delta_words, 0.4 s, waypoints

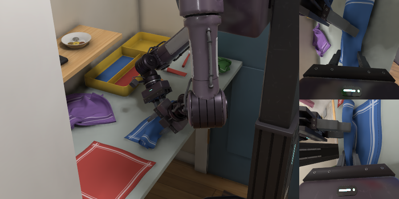R 25 963 1333, 32 68 -66, -65 66 37, 18. L -7 958 1274, -52 73 44, 65 67 -35, 52. Base. Camera 995, -2 55 83, 100 3 0

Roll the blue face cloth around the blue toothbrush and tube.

R right 3 near 3 tipnear 1 ccw 1 close 4 L left 3 away 1 tipleft 1 close 6 B500500500
